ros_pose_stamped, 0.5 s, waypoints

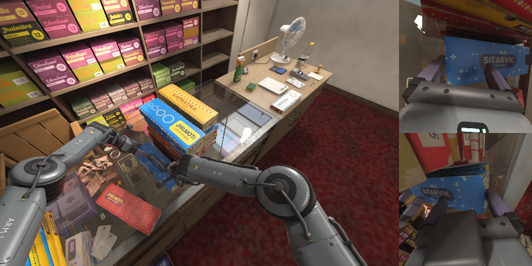R 524 197 81, 24 38 -89, -48 -75 -45, 94. L 640 409 75, 20 -55 -81, -65 -69 32, 94. Base. Camera 235 13 794, 63 11 -77, 17 -99 0
right_pose: {position: {x: 0.5241, y: 0.1972, z: 0.0813}, orientation: {x: -0.935, y: 0.269, z: -0.063, w: 0.224}}
right_gripper: {position: 0.0940}
left_pose: {position: {x: 0.6399, y: 0.4086, z: 0.0749}, orientation: {x: 0.900, y: -0.307, z: 0.194, w: 0.242}}
left_gripper: {position: 0.0940}
base: {forward: 0.0000, left: 0.0000, turn_left: 0.000}

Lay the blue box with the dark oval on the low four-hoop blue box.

right_pose: {position: {x: 0.5161, y: 0.1843, z: 0.0846}, orientation: {x: -0.933, y: 0.269, z: -0.066, w: 0.232}}
left_pose: {position: {x: 0.6484, y: 0.4204, z: 0.0768}, orientation: {x: 0.898, y: -0.310, z: 0.191, w: 0.248}}
